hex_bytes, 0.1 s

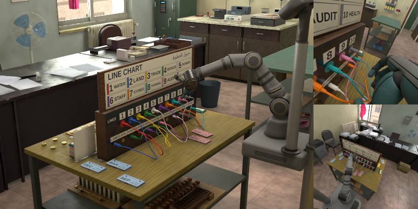R 150 717 2220, -39 87 30, 61 0 79, 29, tips 12 11 91, 13 68 91, 5 37 62. Base. Camera 942, 0 32 95, 100 1 0

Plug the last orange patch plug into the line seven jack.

75583773C800800800A19800800800800800800800800800800800800
